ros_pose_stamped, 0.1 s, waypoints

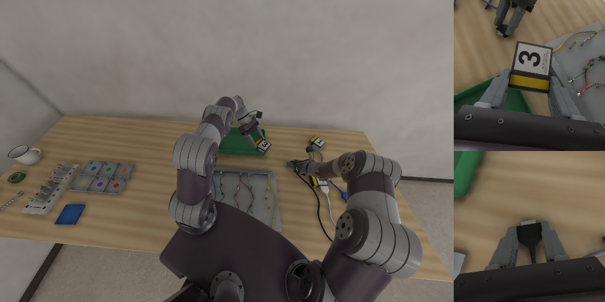R 571 -54 823, 45 48 -76, 73 -68 0, 39. L 516 157 943, -12 -69 -71, -98 17 -1, 60. Base. Camera 6 38 1560, 50 30 -82, 51 -86 0
right_pose: {position: {x: 0.5710, y: -0.0543, z: 0.8226}, orientation: {x: -0.860, y: -0.373, z: -0.320, w: 0.141}}
right_gripper: {position: 0.0387}
left_pose: {position: {x: 0.5157, y: 0.1566, z: 0.9428}, orientation: {x: 0.594, y: -0.710, z: 0.245, w: 0.288}}
left_gripper: {position: 0.0596}
base: {forward: 0.0000, left: 0.0000, turn_left: 0.000}

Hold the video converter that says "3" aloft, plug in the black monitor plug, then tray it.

right_pose: {position: {x: 0.5708, y: -0.0548, z: 0.8225}, orientation: {x: -0.860, y: -0.373, z: -0.319, w: 0.140}}
right_gripper: {position: 0.0004}
left_pose: {position: {x: 0.5158, y: 0.1568, z: 0.9431}, orientation: {x: 0.599, y: -0.706, z: 0.245, w: 0.287}}
left_gripper: {position: 0.0495}
base: {forward: -0.0001, left: 0.0006, turn_left: 0.000}
